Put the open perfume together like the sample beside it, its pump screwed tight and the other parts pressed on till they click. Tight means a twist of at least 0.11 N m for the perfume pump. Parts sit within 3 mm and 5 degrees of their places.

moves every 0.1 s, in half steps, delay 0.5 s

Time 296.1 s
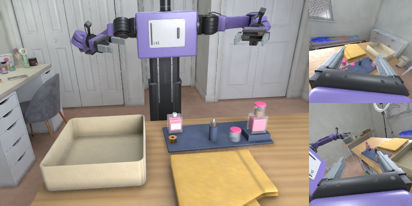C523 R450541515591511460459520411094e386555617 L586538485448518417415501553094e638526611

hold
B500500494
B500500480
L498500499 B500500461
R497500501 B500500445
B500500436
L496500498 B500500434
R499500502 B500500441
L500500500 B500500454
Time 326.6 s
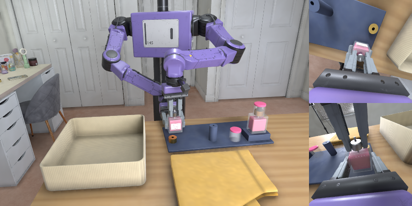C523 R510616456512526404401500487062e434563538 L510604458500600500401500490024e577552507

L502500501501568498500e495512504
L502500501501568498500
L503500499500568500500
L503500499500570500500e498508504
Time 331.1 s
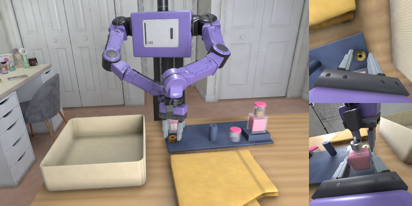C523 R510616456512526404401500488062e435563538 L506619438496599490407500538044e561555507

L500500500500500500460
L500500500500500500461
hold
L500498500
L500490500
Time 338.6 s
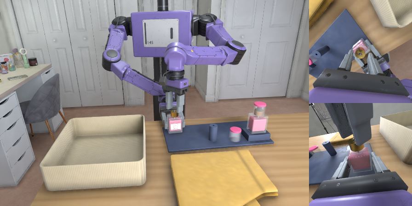C523 R510616456512526404401500488062e435563538 L510598458499600498428500570044e579553508

hold
L500500500500500500470
hold
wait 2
L498504499
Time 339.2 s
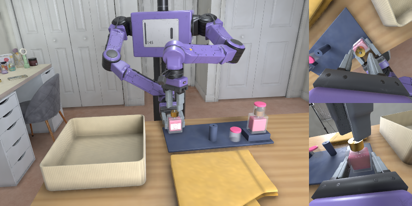C523 R510616456512526404401500488062e435563538 L510597458500600500428500570044e577551507

L498508499500498500500
L500514500
L501516498
L501516498
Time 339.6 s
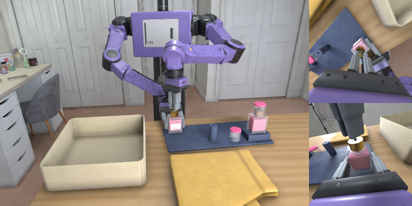C523 R510616456512526404401500488062e435563538 L510597458500600500428500570014e577551507

L498514499
L500514500
L500516500502500501500
L500522500
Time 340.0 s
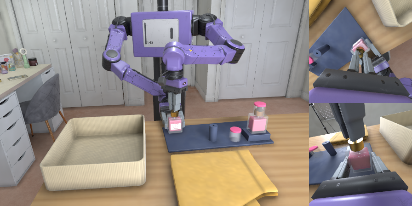C523 R510616456512526404401500488062e435563538 L510598458500600500428500569014e577551507

L500526500
L500530500
L500534500
L500538500e495522506
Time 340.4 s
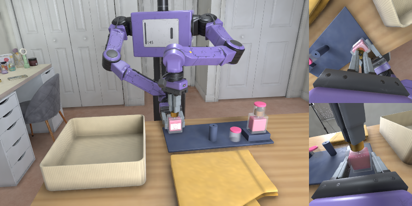C523 R510616456512526404401500488062e435563538 L510600458500600500428500569014e577552508

L500544500
L500548500504500497500
R498504495 L500504496503500499500
L499504497
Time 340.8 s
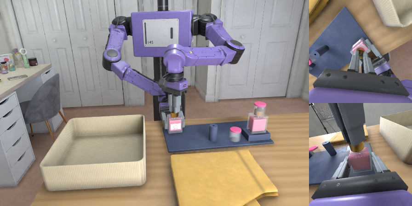C523 R510616456512526404401500488062e435563538 L510600458500600500428500569014e577552508

L497506492500500500500
L498506495
hold
hold
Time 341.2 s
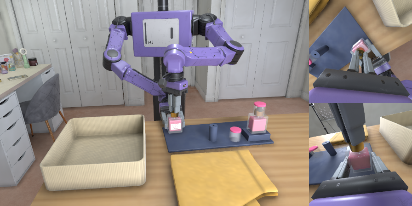C523 R510616456512526404401500488062e435563538 L510600458500600499428500569014e576553508

L499498497
L499492497
L499490497
hold
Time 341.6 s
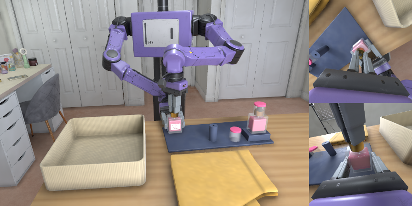C523 R509616456512526404401500488062e435563538 L509600458500600500428500569014e576552507

hold
hold
hold
hold
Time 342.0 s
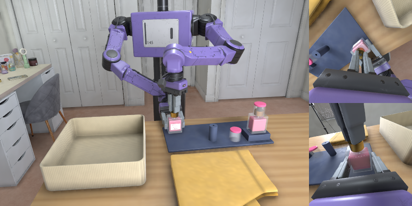C523 R509616456512526404401500488062e435563538 L509599458500600500428500569014e577552507

L499502497
L500502496
hold
L501502498
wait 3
L507490499500500500516e505502503
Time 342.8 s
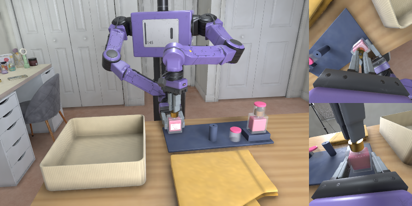C523 R509616456512526404401500488062e435563538 L509599458500600500428500569014e576551507

L518480500
L549476505498492504500
L582482512495480504500
L613494517495466506500e614498542
L628506520492456507500e623500558
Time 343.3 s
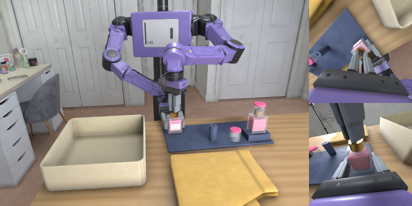C523 R509616456512526404401500488062e435563538 L509599458500600500428500569014e577551507

L632516520489450508500e625500572
L635520519487446507500e621486579
L635524519487446507500e611478585
L636526517486446504500e602468590
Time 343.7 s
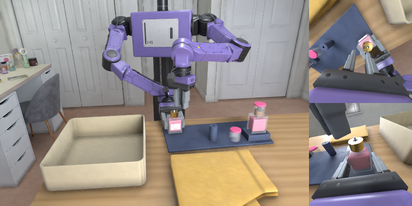C523 R509616456512526404401500487062e435563538 L519595459499600497423501564030e584550509

L636528517486446504500e590458590
L636528517486446501500e578448588
L635530519486446501500e569438588
L635530519485448499500e553438580
